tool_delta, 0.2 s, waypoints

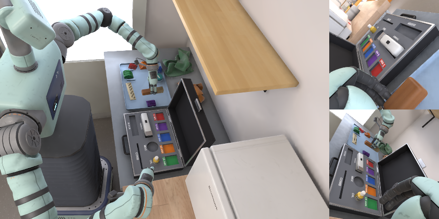R 30 819 303, 3 99 10, 32 -11 94, 50, tips 13 8 105, 18 70 106, 3 71 105. L 46 985 877, 0 100 0, -30 0 96, 23, tips 13 -20 104, 18 -56 105, 3 -57 105. Base. Camera 1061, 9 79 60, 99 -12 0

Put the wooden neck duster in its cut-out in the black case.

R500500500500500500499t499500500i500499500m500500500 L513481486499500476485t501487497i500509497m500505498 B500500500
